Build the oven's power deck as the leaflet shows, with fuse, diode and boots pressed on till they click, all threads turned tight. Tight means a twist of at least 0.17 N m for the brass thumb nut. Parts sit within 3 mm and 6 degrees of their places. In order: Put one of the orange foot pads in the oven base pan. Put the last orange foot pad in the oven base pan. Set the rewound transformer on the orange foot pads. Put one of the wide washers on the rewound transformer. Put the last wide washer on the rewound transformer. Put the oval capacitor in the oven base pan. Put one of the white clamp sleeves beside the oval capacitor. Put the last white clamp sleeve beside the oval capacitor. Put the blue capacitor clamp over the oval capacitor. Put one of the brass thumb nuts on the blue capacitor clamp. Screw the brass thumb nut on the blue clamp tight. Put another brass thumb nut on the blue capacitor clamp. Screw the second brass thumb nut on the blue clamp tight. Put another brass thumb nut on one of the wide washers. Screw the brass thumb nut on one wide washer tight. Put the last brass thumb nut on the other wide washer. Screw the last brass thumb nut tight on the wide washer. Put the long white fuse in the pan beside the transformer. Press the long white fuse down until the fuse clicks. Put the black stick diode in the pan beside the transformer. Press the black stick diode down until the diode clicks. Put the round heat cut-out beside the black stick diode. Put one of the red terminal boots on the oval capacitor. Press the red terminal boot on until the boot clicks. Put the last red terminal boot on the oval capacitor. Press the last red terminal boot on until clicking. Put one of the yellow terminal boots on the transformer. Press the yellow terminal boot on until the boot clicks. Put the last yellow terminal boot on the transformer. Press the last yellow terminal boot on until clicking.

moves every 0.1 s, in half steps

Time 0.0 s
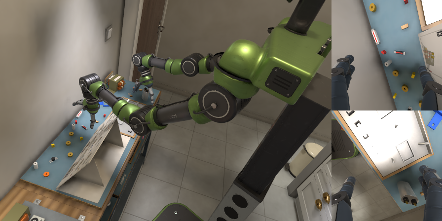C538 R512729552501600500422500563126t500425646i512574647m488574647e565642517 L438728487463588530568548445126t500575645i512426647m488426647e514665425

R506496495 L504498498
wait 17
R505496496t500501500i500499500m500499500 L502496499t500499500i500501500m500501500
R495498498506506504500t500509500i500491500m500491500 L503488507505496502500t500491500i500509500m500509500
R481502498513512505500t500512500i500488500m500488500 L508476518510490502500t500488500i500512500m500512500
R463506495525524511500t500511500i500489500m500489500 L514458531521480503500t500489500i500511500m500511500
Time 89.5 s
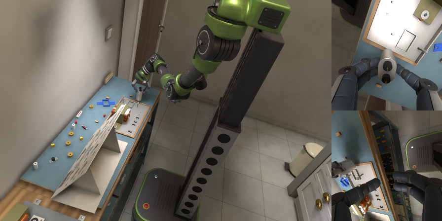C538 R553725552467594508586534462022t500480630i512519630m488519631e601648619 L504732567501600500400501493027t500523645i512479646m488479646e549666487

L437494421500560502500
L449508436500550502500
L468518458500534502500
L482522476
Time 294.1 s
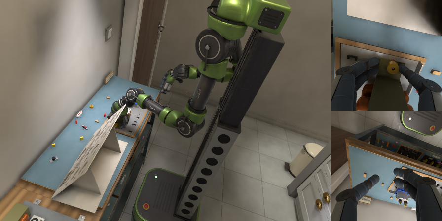C538 R540725575467594508515514402028t500476645i512522646m488522647e646657553 L482747500500600499401500513040t500532646i512475647m488475647e565676444

L536498518526526498500t500493499
L544500506t500491499
L546500493504506500500t500489498
L530500480488488500500t500490498
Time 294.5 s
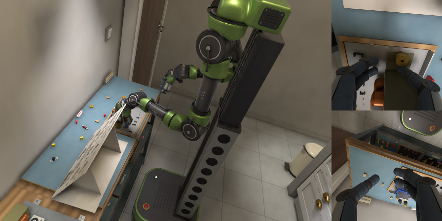C538 R541725575467594509515514402028t500476645i512522646m488522647e646657553 L487747502501600510403499524036t500528646i512475647m488475647e570676440

L508500474474474502500t500492498
L488500474466462504500t500497499
L478500476464460506500
L470500478468466506500t500504501
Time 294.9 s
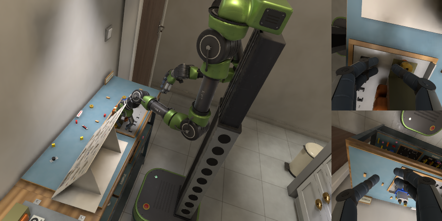C538 R541725575467594509515514402028t500476645i512522646m488522647e646657553 L488747498499600495400500509025t500517643i512475647m488475647e568676441

L462500480474474506500t500508502
L454502491t500511503
L450502505t500513504
L460500514t500514504
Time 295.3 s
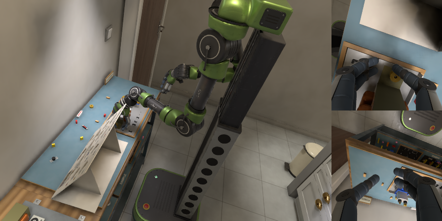C538 R541725575467594509515514402028t500476645i512522646m488522647e646657553 L483747495498599484400498498030t500523645i512475647m488475647e562676446

L476500512500500500500t500510502
Lt500501500
Lt500497499
hold
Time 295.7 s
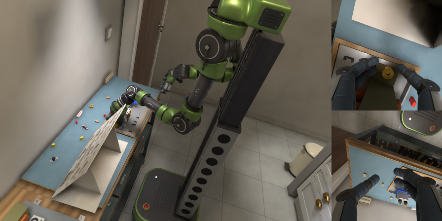C538 R541725575467594509515514402028t500476645i512522646m488522647e646657553 L479747497498599484400498498038t500529646i512475647m488473647e560676448

hold
L510500508514512498500m500503500
L518498514526526494500t500499500m500503499
L524498518536536494500
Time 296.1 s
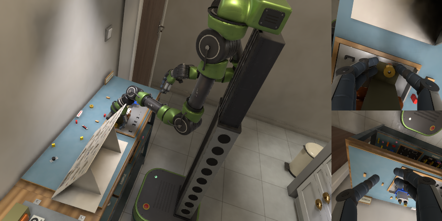C538 R541725575467594509515514402028t500476645i512522646m488522647e646657553 L480748498499599489400499503035t500527646i512475647m488475647e562676447

L524498518538538494500m500501500
L530498520534532496500m500499500
L538500520526526498500t500494499
L546500509t500492498
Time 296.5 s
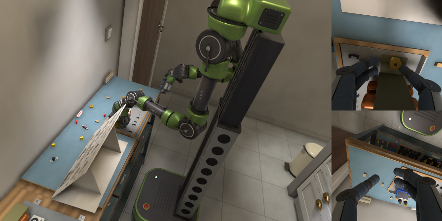C538 R540725575467594509515514402028t500476645i512522646m488522647e646657553 L484747501501600507402499520040t500532647i512475647m488475646e568676442

L550500493506506500500t500490498
L532500480488488500500t500491498
L508500474474474502500
L486500476466464504500t500499500
